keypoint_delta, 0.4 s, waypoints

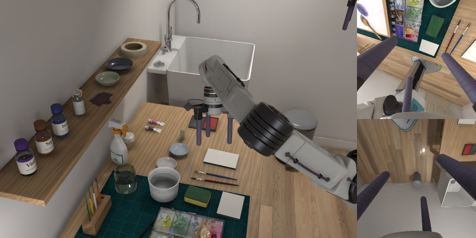R 709 467 1357, 0 100 0, -85 0 -52, 116. L 135 765 989, 2 93 -36, -14 36 92, 109. Camera 1075, 1 57 82, 100 -2 0

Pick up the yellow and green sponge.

R500500500 L518548487473492522407511524
